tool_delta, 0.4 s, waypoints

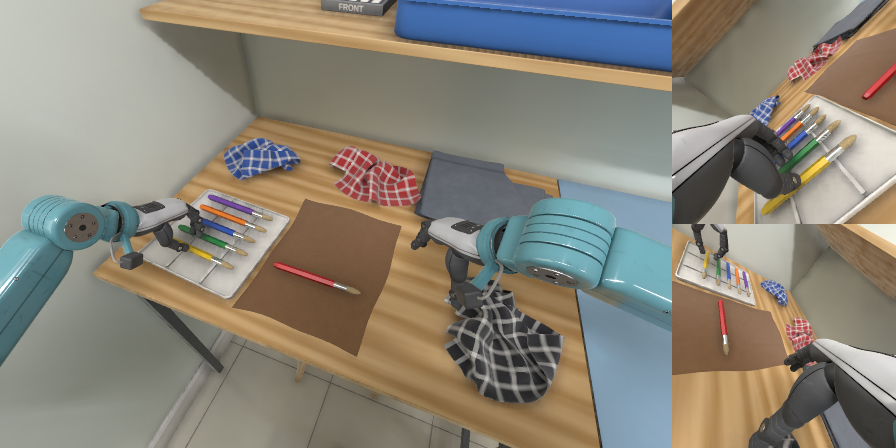R 164 421 268, 0 100 0, -33 0 94, 96, tips 15 -12 123, 21 106 124, 4 106 125. L -300 487 386, 7 99 12, -42 14 -90, 22, tips 15 -29 124, 21 -66 126, 4 -65 125. Base. Head 9 49. Camera 1323, 0 75 66, 100 0 0

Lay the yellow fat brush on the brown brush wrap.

R500500500t500500500i500500500m500500500 L494504518501499500501t500500500m500500500 B500500500
